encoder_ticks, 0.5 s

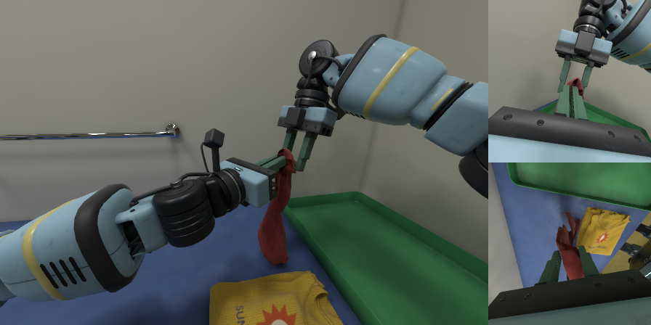R joints 157 20 -94 47 -58 109 99, 623 -173 251, -8 25 -96, -90 -44 -4, 34. L joints 128 19 -79 103 7 -28 -99, 603 -132 263, 56 -82 14, -83 -57 0, 4. Torso joints 213. Base. Head -8 18. Camera 266 -13 374, 94 -13 -31, -14 -99 0
3840,2275,983,2582,1390,3292,3173,34,3508,2268,1154,3216,2125,1732,919,4,213,0,0,2048,1957,2253

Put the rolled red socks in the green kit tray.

3829,2288,983,2619,1389,3271,3189,34,3507,2268,1155,3217,2125,1732,920,0,213,0,0,2048,1957,2253
